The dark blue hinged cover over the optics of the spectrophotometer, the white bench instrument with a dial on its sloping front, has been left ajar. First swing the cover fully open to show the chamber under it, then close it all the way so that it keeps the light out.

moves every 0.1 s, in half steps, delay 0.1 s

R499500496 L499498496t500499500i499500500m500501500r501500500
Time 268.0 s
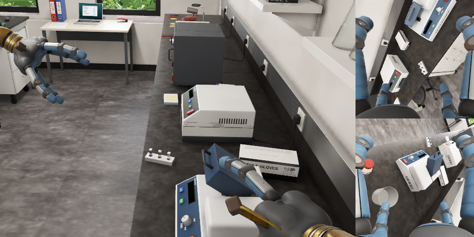C527 R532608363468554578590492542195t500390679i609500679m500609679r391500679e507643251 L416602512584554491477521405196t500610679i610500679m500390679r390500679e322630446

L503498495501500504500t500494500i494500500m500506500r506500500
R499498498 L509498495505498509500t500488500i488500500m500512500r512500500
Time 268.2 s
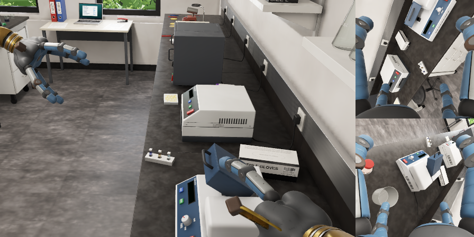C527 R532609363468554578590492542195t500390679i609500679m500609679r391500679e507643251 L417602512583555492477521405196t500608679i608500679m500392679r392500679e322630446

L519498492507496515500t500489500i488500500m500512500r511500500
L526498488510494520500t500491500i489500500m500511500r511500500
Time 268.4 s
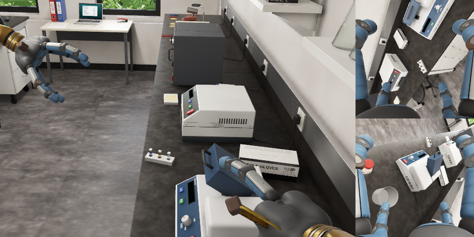C527 R532608363468554578590492542195t500390679i609500679m500609679r391500679e507643251 L418602512581558493477522405182t500601679i601500679m500400679r400500679e322629447

L535500485512494526500t500494500i489500500m500511500r511500500
L543502483515494529500t500495500i489500500m500511500r511500500
